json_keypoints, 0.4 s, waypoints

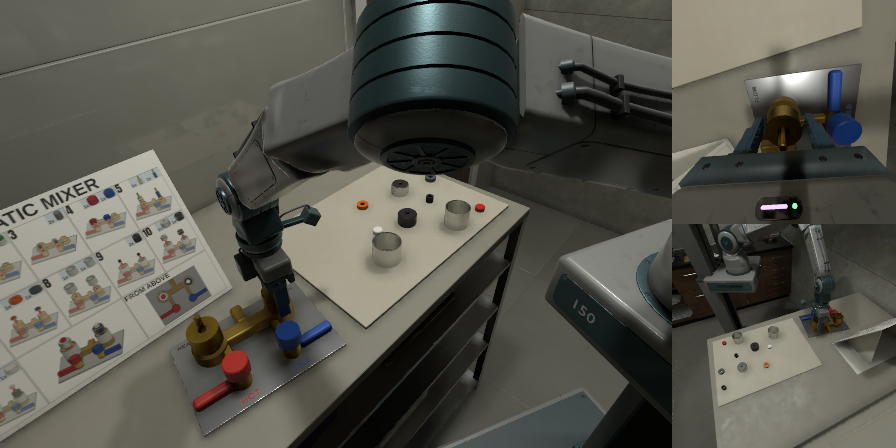R 534 -335 56, 1 0 -100, -22 98 0, 58. Base. Camera 542 142 571, -21 -76 -62, -94 32 -8
{"arm": {"points": [533.7, -335.5, 176.3, 542.9, -373.7, 56.3, 525.9, -297.3, 56.2]}, "base": [0.0, 0.0, 0.000]}

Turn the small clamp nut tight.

{"arm": {"points": [533.7, -336.2, 177.3, 569.4, -353.0, 57.4, 499.1, -318.5, 57.2]}, "base": [0.1, 0.0, 0.000]}
